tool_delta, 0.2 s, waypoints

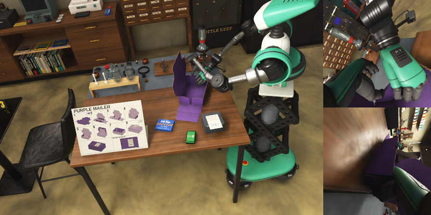R 126 1249 1599, -61 76 23, -32 3 -95, 9, tips 13 33 125, 21 57 124, 4 58 124, -12 56 121, -27 57 109. L 105 1178 1646, -23 97 10, -45 -1 -89, 54, tips 12 -12 124, 21 -81 125, 4 -81 125, -12 -81 122, -28 -83 109. Base. Camera 2069, -8 67 73, 99 12 0

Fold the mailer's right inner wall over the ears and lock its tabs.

R507495522500499500491t504516495i500496499m500499499r500499499l500500500 L499508504503504499490t504492500i500504500m500502500r500506500l500505500 B500500500
